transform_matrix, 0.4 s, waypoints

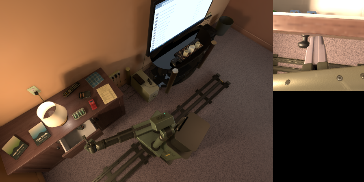R 467 546 637, 61 2 -79, 3 -100 0, 0. Base. Camera -23 435 2093, 30 -37 -88, -77 -63 1
matrix: 0.791 0.029 0.612 0.467 0.025 -1.000 0.016 0.546 0.612 0.002 -0.791 0.637; gripper: 0.000
base: 0.000 0.000 0.000

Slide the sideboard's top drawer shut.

matrix: 0.790 -0.026 0.612 0.552 -0.021 -1.000 -0.016 0.528 0.612 -0.001 -0.791 0.637
